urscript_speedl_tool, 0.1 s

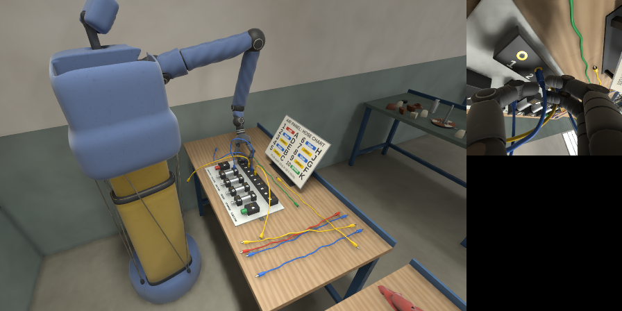R 64 916 1273, 17 84 -52, 93 -32 -21, 7, tips 0 -20 159, 15 10 160, -15 9 160. Base. Camera 1847, -1 57 82, 100 2 0

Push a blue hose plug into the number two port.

speedl(in_tool([0.000, 0.000, 0.000, 0.00, 0.00, 0.00]), a=5)
rq_move(255)
set_thumb([0.000, 0.080, -0.049])
set_index([0.000, -0.063, -0.038])
set_middle([0.000, -0.058, -0.040])
set_base([0.000, 0.000, 0.00])
